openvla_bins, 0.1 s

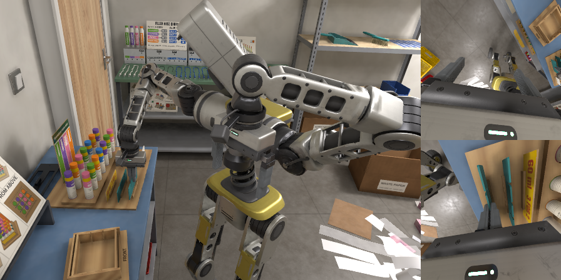R -317 157 1283, -6 86 50, -100 -4 -4, 2. L 55 73 628, -6 87 50, -67 -40 62, 110. Base. Camera 865, 6 -87 -50

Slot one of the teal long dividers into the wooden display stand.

129 120 122 128 128 128 1 128 128 128 128 128 128 255 128 128 128
